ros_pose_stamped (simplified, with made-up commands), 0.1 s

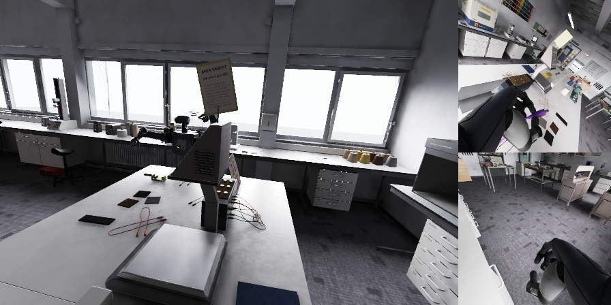R 459 -360 222, 31 37 -88, 64 -76 -10, 6, tips 17 32 107, 18 63 108, 6 43 74, -10 40 66, -21 39 60. L 388 373 596, 82 -44 -38, -43 -90 10, 1, tips 17 -35 106, 18 -57 108, 6 -45 62, -10 -43 56, -22 -42 51. Base. Camera 2051 1249 761, -92 -30 -25, -33 94 7
right_pose: {position: {x: 0.4588, y: -0.3603, z: 0.2224}, orientation: {x: -0.914, y: -0.321, z: -0.212, w: 0.128}}
right_gripper: {position: 0.0065}
right_thumb: {thumb_x: 0.0169, thumb_y: 0.0317, thumb_z: 0.1068}
right_index: {index_x: 0.0177, index_y: 0.0631, index_z: 0.1080}
right_middle: {middle_x: 0.0060, middle_y: 0.0432, middle_z: 0.0738}
right_ring: {ring_x: -0.0098, ring_y: 0.0400, ring_z: 0.0661}
right_little: {little_x: -0.0210, little_y: 0.0387, little_z: 0.0599}
left_pose: {position: {x: 0.3885, y: 0.3726, z: 0.5961}, orientation: {x: 0.816, y: -0.156, z: 0.531, w: 0.165}}
left_gripper: {position: 0.0008}
left_thumb: {thumb_x: 0.0174, thumb_y: -0.0349, thumb_z: 0.1061}
left_index: {index_x: 0.0185, index_y: -0.0568, index_z: 0.1077}
left_middle: {middle_x: 0.0064, middle_y: -0.0448, middle_z: 0.0624}
left_ring: {ring_x: -0.0104, ring_y: -0.0433, ring_z: 0.0555}
left_little: {little_x: -0.0221, little_y: -0.0418, little_z: 0.0508}
base: {forward: 0.0000, left: 0.0000, turn_left: 0.000}

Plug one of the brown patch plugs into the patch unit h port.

right_pose: {position: {x: 0.4588, y: -0.3604, z: 0.2224}, orientation: {x: -0.914, y: -0.321, z: -0.212, w: 0.129}}
right_gripper: {position: 0.0069}
right_thumb: {thumb_x: 0.0170, thumb_y: 0.0317, thumb_z: 0.1068}
right_index: {index_x: 0.0176, index_y: 0.0627, index_z: 0.1079}
right_middle: {middle_x: 0.0058, middle_y: 0.0437, middle_z: 0.0737}
right_ring: {ring_x: -0.0098, ring_y: 0.0401, ring_z: 0.0661}
right_little: {little_x: -0.0207, little_y: 0.0386, little_z: 0.0599}
left_pose: {position: {x: 0.3892, y: 0.3726, z: 0.6125}, orientation: {x: 0.816, y: -0.156, z: 0.532, w: 0.165}}
left_gripper: {position: 0.0000}
left_thumb: {thumb_x: 0.0185, thumb_y: -0.0434, thumb_z: 0.1020}
left_index: {index_x: 0.0204, index_y: -0.0485, index_z: 0.1031}
left_middle: {middle_x: 0.0064, middle_y: -0.0449, middle_z: 0.0624}
left_ring: {ring_x: -0.0106, ring_y: -0.0436, ring_z: 0.0553}
left_little: {little_x: -0.0215, little_y: -0.0413, little_z: 0.0511}
